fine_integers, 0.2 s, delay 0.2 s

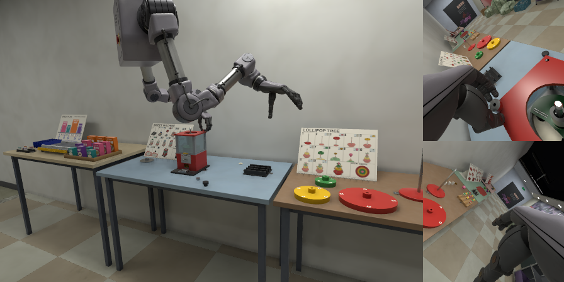R 480 -354 434, 5 -38 -92, 70 -64 30, 96, tips 15 -12 123, 26 105 124, 5 106 125, -16 106 122, -40 102 103. L 443 434 269, -1 1 -100, -48 88 2, 32, tips 15 -23 124, 23 -70 125, 5 -69 125, -12 -42 60, -27 -38 55. Base. Camera -170 -1156 524, 38 91 -20, 92 -39 -4
47989,-35350,43408,25450,10585,-1492,9600,1503,-1207,12306,2592,10544,12443,500,10634,12532,-1610,10620,12174,-3972,10203,10318,44275,43397,26859,7725,-30366,-260,3175,1492,-2313,12417,2258,-7035,12506,500,-6942,12505,-1158,-4171,6008,-2720,-3800,5541,0,0,0

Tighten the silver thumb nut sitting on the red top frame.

47976,-35368,43425,25429,10572,-1498,9600,1499,-1201,12307,2591,10539,12445,500,10631,12533,-1610,10615,12175,-3972,10200,10320,44414,43286,26872,20346,-23953,-141,3246,1522,-2284,12416,2300,-7119,12508,500,-6965,12502,-1158,-4071,6508,-2720,-3800,5941,2,13,0
